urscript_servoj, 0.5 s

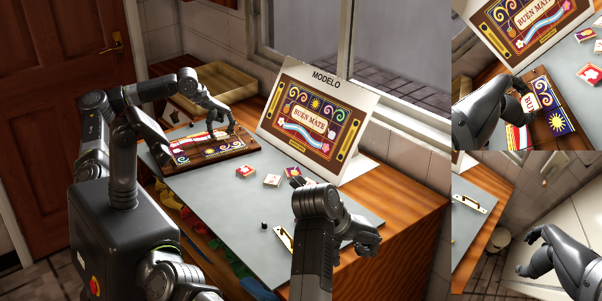R joints 149 83 -99 121 -93 95 -133, 412 -380 1035, 0 0 -100, 98 -20 0, 58, tips 15 10 125, 24 83 125, 7 83 126, -10 40 66, -22 39 60. L joints 132 67 -108 95 99 -68 22, 545 348 954, -13 -12 -98, -98 14 11, 43, tips 15 -18 124, 23 -76 125, 6 -76 125, -10 -43 56, -22 -42 51. Torso joints 164. Base. Camera -189 -882 1811, 44 72 -54, 83 -56 -7
servoj([2.5980, 1.4416, -1.7278, 2.1076, -1.6228, 1.6638, -2.3187]) # right
rq_move(101) # right
set_thumb([0.015, 0.010, 0.125]) # right
set_index([0.024, 0.083, 0.125]) # right
set_middle([0.007, 0.083, 0.126]) # right
set_ring([-0.010, 0.040, 0.066]) # right
set_little([-0.022, 0.039, 0.060]) # right
servoj([2.3033, 1.1657, -1.8884, 1.6506, 1.7221, -1.1930, 0.3921]) # left
rq_move(140) # left
set_thumb([0.015, -0.018, 0.124]) # left
set_index([0.023, -0.076, 0.125]) # left
set_middle([0.006, -0.076, 0.125]) # left
set_ring([-0.010, -0.043, 0.056]) # left
set_little([-0.022, -0.042, 0.051]) # left
set_torso([0.164])
set_base([0.000, 0.000, 0.0000])

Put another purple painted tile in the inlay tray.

servoj([2.5983, 1.4411, -1.7277, 2.1082, -1.6230, 1.6647, -2.3183]) # right
rq_move(100) # right
set_middle([0.007, 0.084, 0.126]) # right
set_little([-0.021, 0.039, 0.060]) # right
servoj([2.2727, 1.1915, -1.8793, 1.6269, 1.7664, -1.1856, 0.2616]) # left
rq_move(178) # left
set_thumb([0.016, -0.030, 0.122]) # left
set_index([0.023, -0.069, 0.124]) # left
set_middle([0.006, -0.070, 0.124]) # left
set_base([0.000, 0.000, 0.0002])
